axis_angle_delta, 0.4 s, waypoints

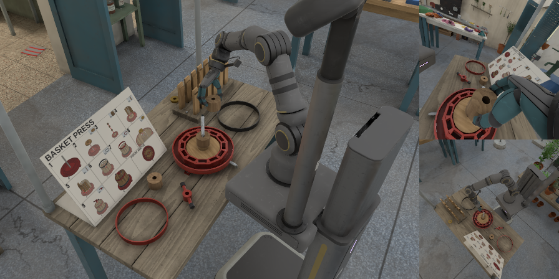R 431 -30 237, -36 10 -93, 28 96 0, 45, tips 13 8 104, 17 67 105, 3 65 105. Base. Camera -308 763 1108, 49 -52 -70, -73 -69 0

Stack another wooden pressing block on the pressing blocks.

position: -0.4 6.0 1.4; rotation: 0.00 0.00 1.00 18.0; gripper: 3.0; thumb: 0.0 1.2 -0.1; index: 0.0 -0.8 -0.1; middle: 0.0 -0.4 -0.1
base: 0.0 0.0 0.0
